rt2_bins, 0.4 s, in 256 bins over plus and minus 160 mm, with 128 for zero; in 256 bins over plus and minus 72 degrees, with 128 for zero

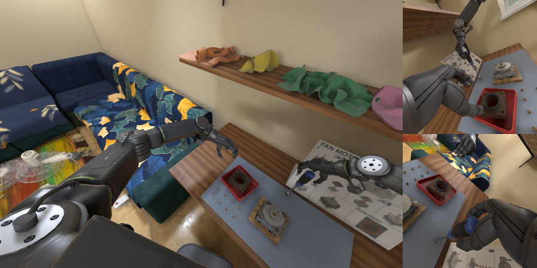R 534 -309 222, 0 -1 -100, 55 84 -1, 49, tips 13 9 105, 20 70 106, 5 70 106, -8 34 55, -18 32 50. L 532 32 212, -22 -37 -90, -13 93 -35, 49, tips 13 -8 104, 20 -70 106, 5 -70 105, -8 -34 55, -18 -33 50. Base. Camera 131 25 753, 66 23 -71, 33 -94 0

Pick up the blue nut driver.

0 128 128 128 128 128 131 100 128 128 128 128 128 128 128 128 128 128 128 128 128 128 128 128 128 128 128 128 128 98 128 128 128 128 128 128 128 128 128 128 128 128 128 128 128 128 128 128
